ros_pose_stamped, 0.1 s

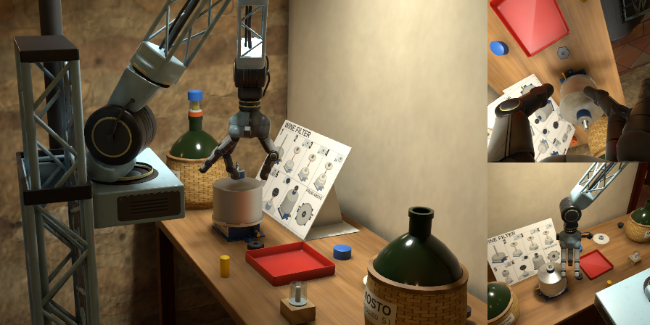R 444 202 219, 0 1 -100, -89 45 0, 55, tips 0 -40 176, 30 125 156, 0 38 178, -30 125 157. Camera -205 -1573 774, 32 91 -27, 94 -34 0
pose: {position: {x: 0.4444, y: 0.2020, z: 0.2189}, orientation: {x: -0.523, y: 0.852, z: 0.004, w: 0.005}}
gripper: {position: 0.0553}
thumb: {thumb_x: 0.0000, thumb_y: -0.0404, thumb_z: 0.1759}
index: {index_x: 0.0303, index_y: 0.1250, index_z: 0.1565}
middle: {middle_x: 0.0000, middle_y: 0.0382, middle_z: 0.1780}
ring: {ring_x: -0.0303, ring_y: 0.1245, ring_z: 0.1567}

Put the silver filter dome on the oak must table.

pose: {position: {x: 0.4457, y: 0.2325, z: 0.2379}, orientation: {x: -0.382, y: 0.924, z: 0.006, w: 0.002}}
gripper: {position: 0.0558}
thumb: {thumb_x: 0.0000, thumb_y: -0.0415, thumb_z: 0.1760}
index: {index_x: 0.0303, index_y: 0.1259, index_z: 0.1561}
middle: {middle_x: 0.0000, middle_y: 0.0388, middle_z: 0.1780}
ring: {ring_x: -0.0303, ring_y: 0.1246, ring_z: 0.1567}
